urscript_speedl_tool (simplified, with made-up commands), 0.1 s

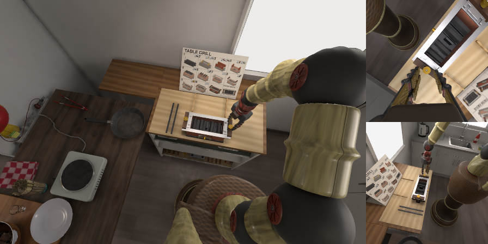R 282 866 378, -1 100 0, -52 -1 85, 40. Base. Camera 1045, 0 91 41, 100 0 0

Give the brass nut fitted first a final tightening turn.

speedl(in_tool([-0.001, 0.001, 0.019, 0.00, 0.00, 0.00]), a=5)
rq_move(178)
set_base([0.000, 0.000, 0.00])
